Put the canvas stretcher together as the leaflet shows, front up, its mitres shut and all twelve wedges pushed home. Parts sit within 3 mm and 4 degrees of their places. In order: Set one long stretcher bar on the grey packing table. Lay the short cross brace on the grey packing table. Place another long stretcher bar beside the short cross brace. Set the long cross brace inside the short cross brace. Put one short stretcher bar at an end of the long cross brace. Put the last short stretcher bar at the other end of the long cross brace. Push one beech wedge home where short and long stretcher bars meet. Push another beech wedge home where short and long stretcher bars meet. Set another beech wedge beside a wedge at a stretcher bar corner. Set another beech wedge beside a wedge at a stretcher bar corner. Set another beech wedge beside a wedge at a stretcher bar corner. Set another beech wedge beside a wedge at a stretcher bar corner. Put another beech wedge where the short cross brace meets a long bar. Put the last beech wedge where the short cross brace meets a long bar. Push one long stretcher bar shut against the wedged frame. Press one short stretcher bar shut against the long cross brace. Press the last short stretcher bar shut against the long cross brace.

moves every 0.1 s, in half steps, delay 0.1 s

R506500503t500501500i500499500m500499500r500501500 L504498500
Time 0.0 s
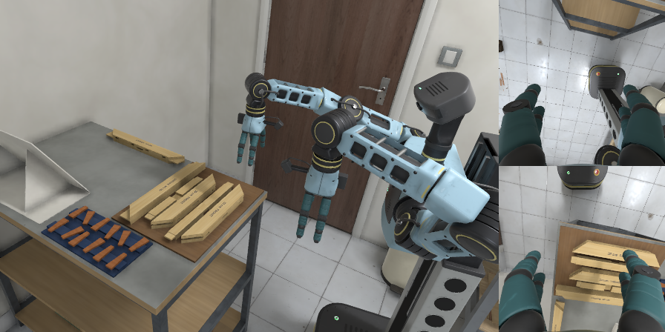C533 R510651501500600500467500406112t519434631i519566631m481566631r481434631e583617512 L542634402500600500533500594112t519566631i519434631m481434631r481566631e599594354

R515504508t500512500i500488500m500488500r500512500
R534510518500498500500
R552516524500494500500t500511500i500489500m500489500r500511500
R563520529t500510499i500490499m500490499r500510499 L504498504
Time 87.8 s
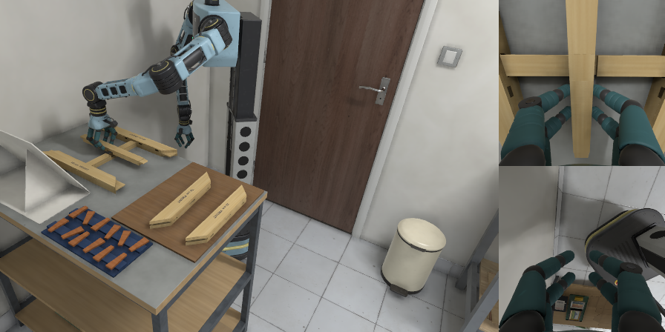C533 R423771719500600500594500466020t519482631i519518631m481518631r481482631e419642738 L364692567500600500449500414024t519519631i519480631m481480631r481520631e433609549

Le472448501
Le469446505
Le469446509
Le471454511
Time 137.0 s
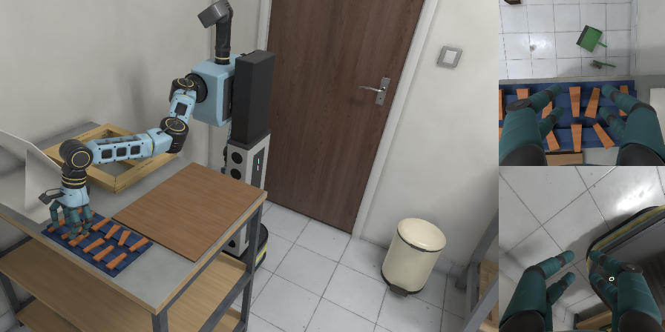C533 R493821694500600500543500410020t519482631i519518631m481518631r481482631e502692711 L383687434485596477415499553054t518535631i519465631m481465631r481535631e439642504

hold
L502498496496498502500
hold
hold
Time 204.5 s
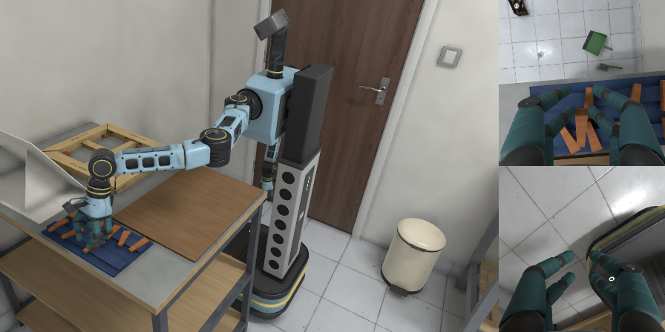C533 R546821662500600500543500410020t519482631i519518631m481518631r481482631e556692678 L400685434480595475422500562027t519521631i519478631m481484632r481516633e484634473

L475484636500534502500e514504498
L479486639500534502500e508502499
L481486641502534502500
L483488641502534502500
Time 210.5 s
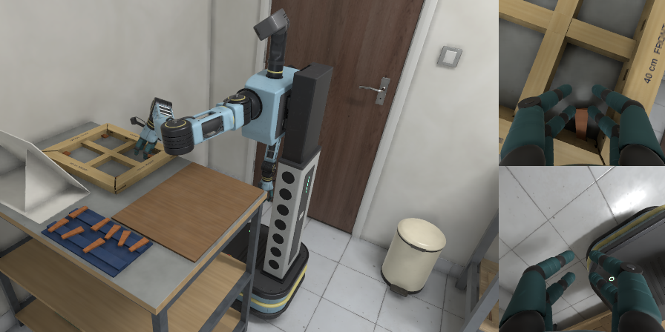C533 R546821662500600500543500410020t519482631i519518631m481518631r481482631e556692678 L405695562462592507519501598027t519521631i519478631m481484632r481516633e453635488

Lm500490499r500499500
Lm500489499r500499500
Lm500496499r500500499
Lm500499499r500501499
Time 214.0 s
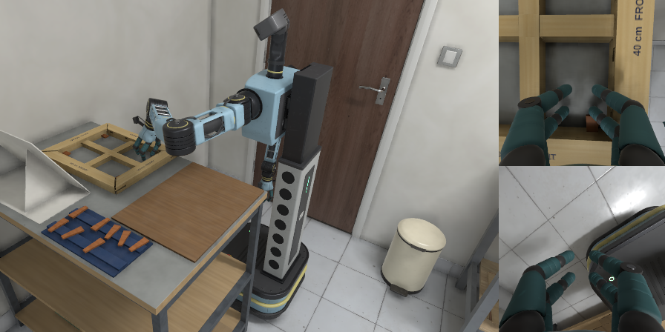C533 R546821662500600500543500410020t519482631i519518631m481518631r481482631e556692678 L407695562472595512550504587027t519521631i519478631m481473631r481518631e454635487

L506444521
L512450534
L511468531
hold
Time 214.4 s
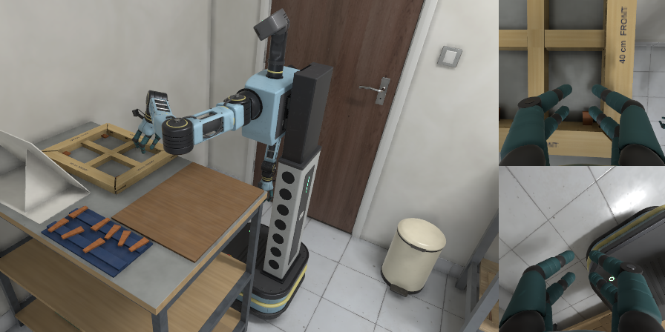C533 R546821662500600500543500410020t519482631i519518631m481518631r481482631e556692678 L407687566471595512550504586027t519521631i519478631m481473631r481518631e451634489

L503494506
hold
hold
hold
L497492455500484500500t500495500i500505500m500512500r500495500
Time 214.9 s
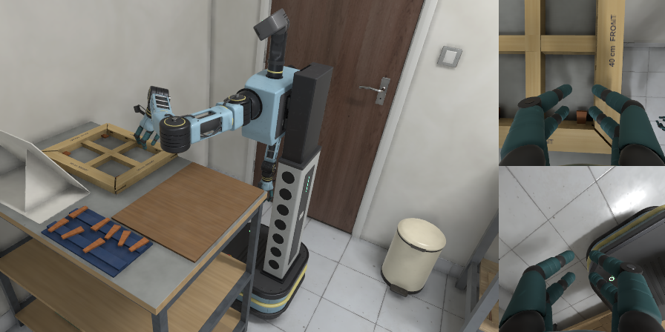C533 R546821662500600500543500410020t519482631i519518631m481518631r481482631e556692678 L408686568471595512550504587027t519521631i519478631m481473631r481518631e451634490

L492488411500466500500
L488486374502452500500t500495500i500505500m500512500
L487488360502446500500t500496500i500505500e585496443
L485490358502444500500t500497499i500505498m500505498r500495498e584500451
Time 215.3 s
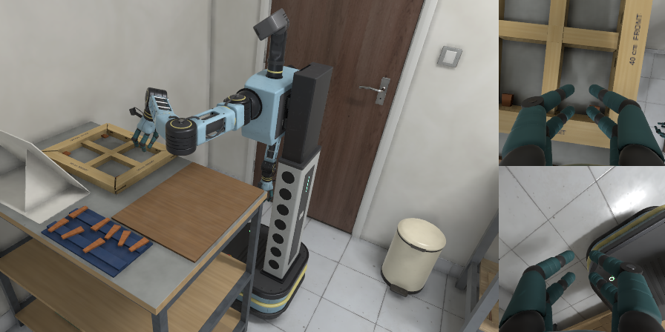C533 R546821662500600500543500410020t519482631i519518631m481518631r481482631e556692679 L406684554470595508534503594017t519516631i519483631m481484631r481514631e462633481

L485492358500444500500t500491497i500514495m500512495r500487495e581504459
L485494358500444500500t500499500i500501500m500501500r500501500e578502464
L486496356500444500500m500498501e572502472
L486498356500444500500r500507502e563500479
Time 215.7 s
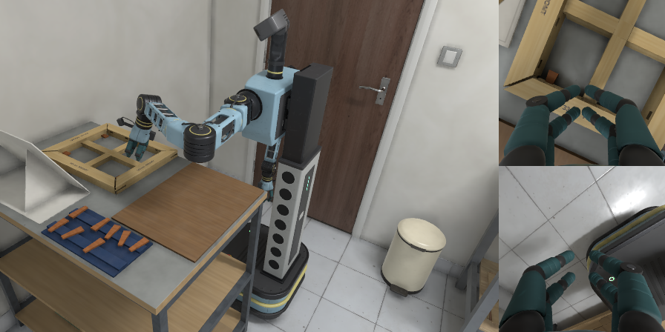C533 R546821662500600500543500410020t519482631i519518631m481518631r481482631e556692679 L403683530469595499503502600004t519511630i519491629m481491629r481508629e475634475

L486498354500444500500e554504484
L486500356500444500500e545502489
L486500356500444500500e537502492
L485502358500444500500e527500495
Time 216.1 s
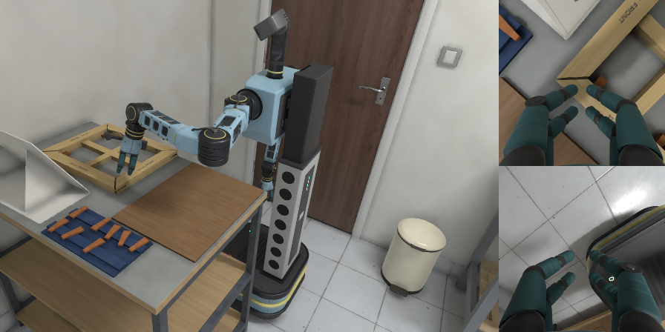C533 R546821661500600500543500410020t519482631i519518631m481518631r481482631e556692679 L401683509471595492476501597011t519514631i519487631m481487631r481514631e482634473

L486504356498444500500e517500496
L486506356498444502500e508498497
L484508355498444502500
L483508357498444502500
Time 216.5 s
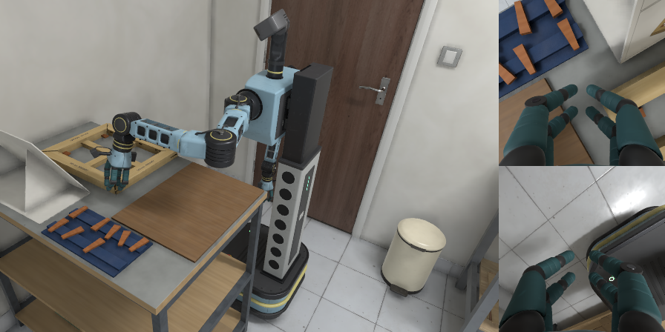C533 R546821662500600500543500410020t519482631i519518631m481518631r481482631e556692679 L398684483476595483443500582011t519514631i519486631m481486631r481514631e486634473

L483510357500446502500e480500502
L485512362498446502500e471502505
L486516372498450502500e465504508
L490512410498464502500e471502507
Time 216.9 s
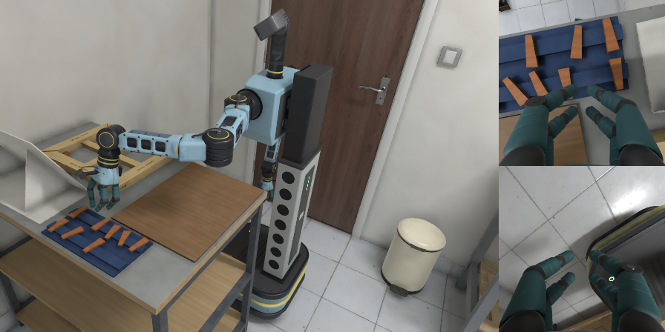C533 R546821662500600500543500410020t519482631i519518631m481518631r481482631e556692679 L396686459482596477421500561011t519514631i519486631m481486631r481514631e482634473

L495506451
hold
hold
hold
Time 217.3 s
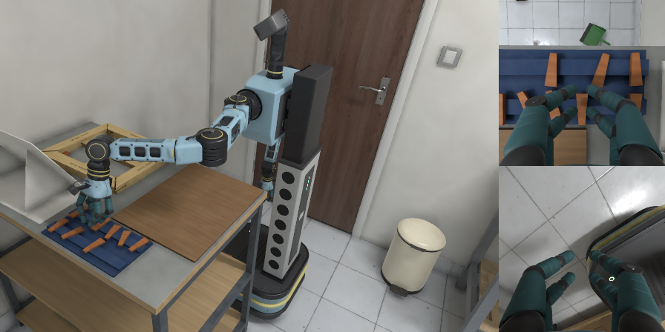C533 R546821662500600500543500410020t519482631i519518631m481518631r481482631e556692679 L395688450484595474414500551011t519514631i519486631m481486631r481514631e480634474

hold
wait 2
L500498504
hold
hold
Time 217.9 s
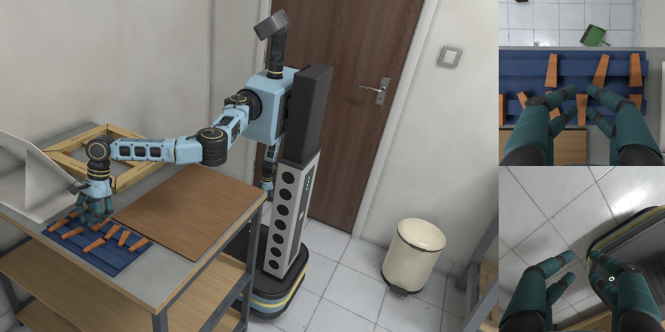C533 R546821662500600500543500410020t519482631i519518631m481518631r481482631e556692679 L395688450484595474414500551011t519514631i519486631m481486631r481514631e479634474

hold
hold
L502502498
L502508498
L502514498498500500500
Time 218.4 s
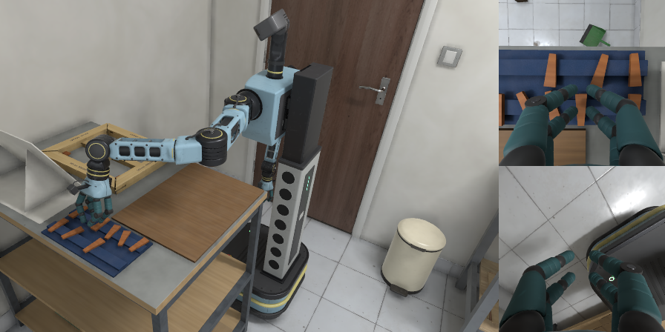C533 R546821662500600500543500410020t519482631i519518631m481518631r481482631e556692679 L395688450484595474414500551011t519514631i519486631m481486631r481514631e479634474

L502514500
L502514500
L502512500
L502512500
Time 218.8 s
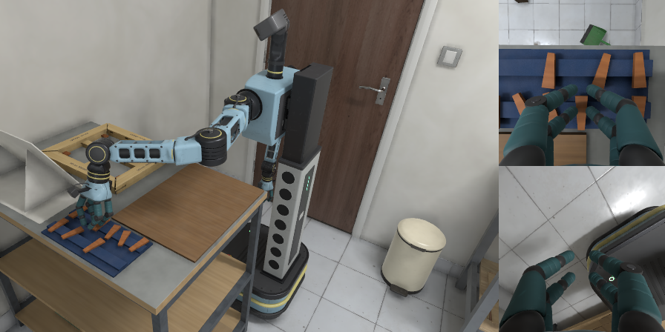C533 R546821662500600500543500410020t519482631i519518631m481518631r481482631e556692679 L394691450484595473414500551011t519514631i519486631m481486631r481514631e479634474

L502510500
hold
hold
hold
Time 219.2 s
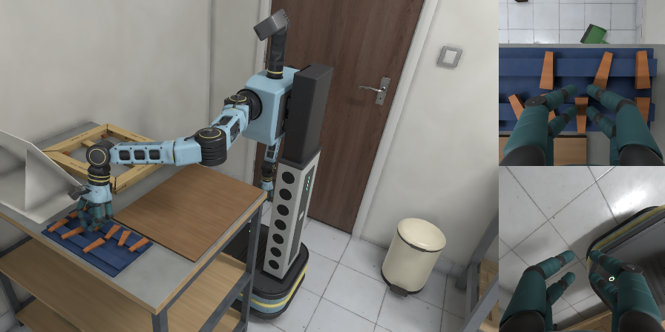C533 R546821662500600500543500410020t519482631i519518631m481518631r481482631e556692679 L394692450484595473414500551011t519514631i519486631m481486631r481514631e479634474

L504500500
L505500494
L507498489
L507498489
hold
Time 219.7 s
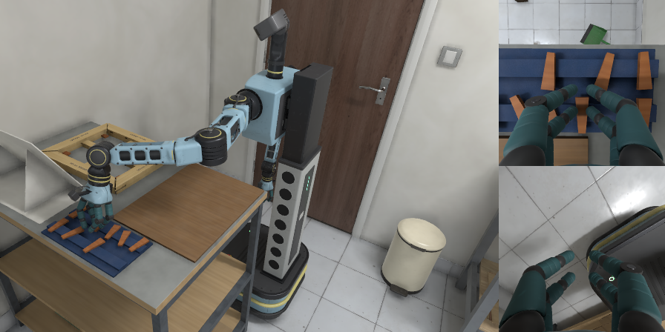C533 R546821662500600500543500410020t519482631i519518631m481518631r481482631e556692679 L395693449484595473414500552011t519514631i519486631m481486631r481514631e479634474

L504490498
L502482498
L493474487
L486470476
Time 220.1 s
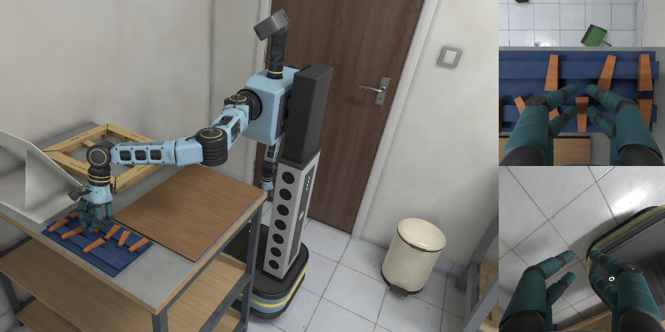C533 R546821662500600500543500410020t519482631i519518631m481518631r481482631e556692679 L395690448484595473414500551011t519514631i519486631m481486631r481514631e479634474

L486478476
hold
L498494496
hold
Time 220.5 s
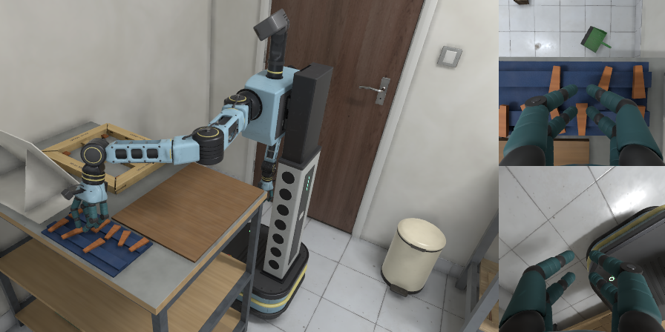C533 R546821662500600500543500410020t519482631i519518631m481518631r481482631e556692679 L393688445485595473414500551011t519514631i519486631m481486631r481514631e477634475

hold
hold
L502504500500498502500t500508500i500492500m500492500r500507500
L502508502
L502508502r500507500
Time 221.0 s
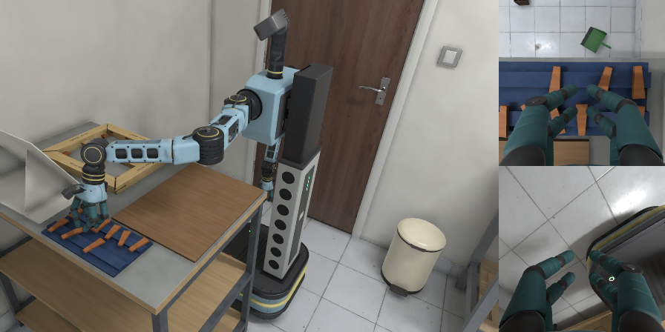C533 R546821662500600500543500410020t519482631i519518631m481518631r481482631e556692679 L393688445484595473414500551017t519517631i519484631m481483631r481516631e477634475

L504506502
L502510500
L502518500
L502524500
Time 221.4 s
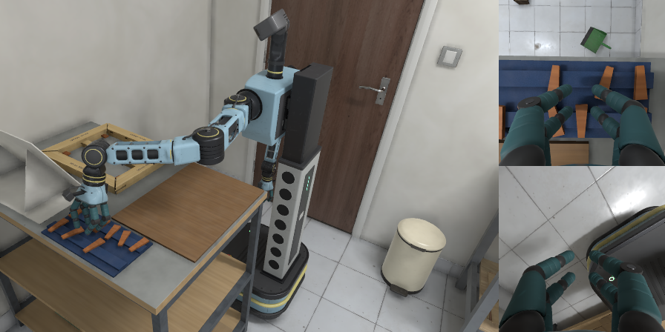C533 R546821662500600500543500410020t519482631i519518631m481518631r481482631e556692679 L393690445484595473414500551027t519522631i519479631m481478631r481522631e477634475

L502524500
hold
hold
L504502502
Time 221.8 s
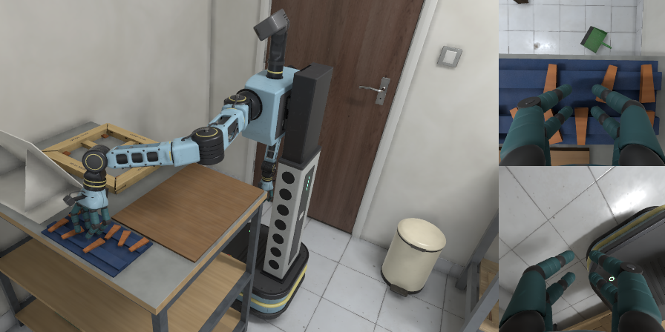C533 R546821662500600500543500410020t519482631i519518631m481518631r481482631e556692679 L393694445484595473414500551027t519522631i519479631m481478631r481522631e477634475

hold
hold
L502498500
Lm500511499r500489499
hold
